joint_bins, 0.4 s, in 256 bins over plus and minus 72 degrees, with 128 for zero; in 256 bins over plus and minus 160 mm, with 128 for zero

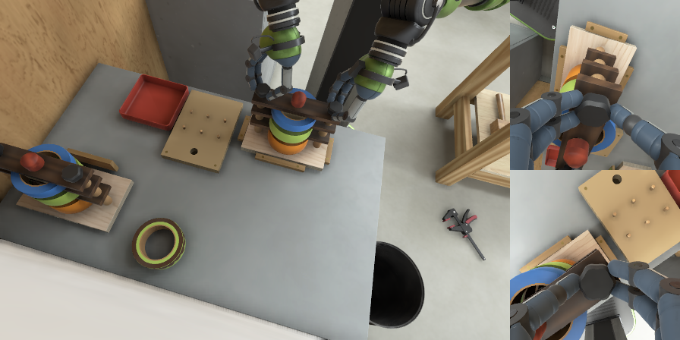R joints -21 -13 114 26 -71 113, 427 -66 1009, 25 -9 -96, -18 -98 4, 25, tips 0 -22 145, 12 21 146, -12 21 146. L joints -28 -23 122 -27 -68 -112, 370 95 1010, 10 -25 -96, 85 52 -4, 25, tips 0 21 145, 12 -20 145, -12 -21 146. Torso joints 832. Base. Camera 820 149 1521, -38 -20 -91, -58 82 6

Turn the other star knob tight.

116 131 125 87 135 191 22 128 125 129 128 130 129 128 130 129 144 131 126 173 134 59 21 128 129 128 128 127 129 128 128 128 128 128 128 128
